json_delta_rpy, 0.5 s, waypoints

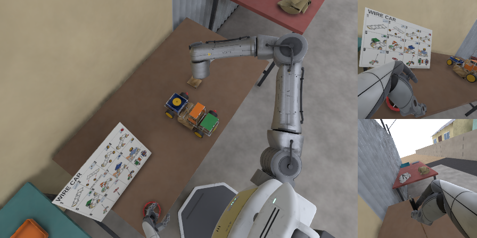R 636 -577 322, 69 -35 -64, -44 -90 2, 0, tips 17 40 134, 18 62 136, 7 48 69, -11 46 61. L 344 141 94, 0 -77 -64, -100 0 0, 39, tips 12 -13 134, 16 -89 135, 7 -47 80, -11 -43 72. Base. Camera 298 92 1204, 21 -31 -93, -81 -59 1

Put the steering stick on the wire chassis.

{"right": {"position": {"x": 6.0, "y": 8.4, "z": 78.6}, "rotation": {"roll": 0.6, "pitch": 0.4, "yaw": 3.9}, "thumb": {"thumb_x": 1.8, "thumb_y": 17.5, "thumb_z": -6.9}, "index": {"index_x": 2.6, "index_y": -17.4, "index_z": -7.0}, "middle": {"middle_x": 0.0, "middle_y": 0.4, "middle_z": -0.6}, "ring": {"ring_x": 0.0, "ring_y": 0.7, "ring_z": -0.2}}, "left": {"position": {"x": -0.1, "y": 0.2, "z": -0.1}, "thumb": {"thumb_x": 0.3, "thumb_y": -0.4, "thumb_z": 0.1}, "index": {"index_x": 0.3, "index_y": -0.2, "index_z": -0.1}, "middle": {"middle_x": 0.1, "middle_y": 0.4, "middle_z": 0.1}, "ring": {"ring_x": 0.0, "ring_y": -0.7, "ring_z": -0.5}}}
